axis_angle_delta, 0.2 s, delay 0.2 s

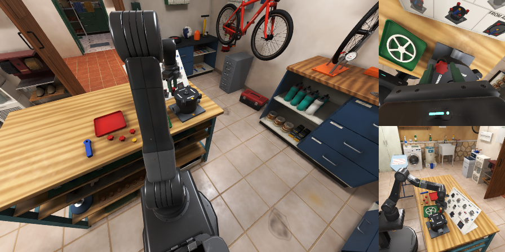R 593 -185 161, 0 0 -100, 64 -77 0, 42. Base. Camera -94 -29 586, 62 -24 -74, -36 -93 0

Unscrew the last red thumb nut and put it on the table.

position: 0.0 0.0 -0.1; rotation: 0.00 0.00 -1.00 11.4; gripper: 0.2
base: 0.0 0.0 0.0
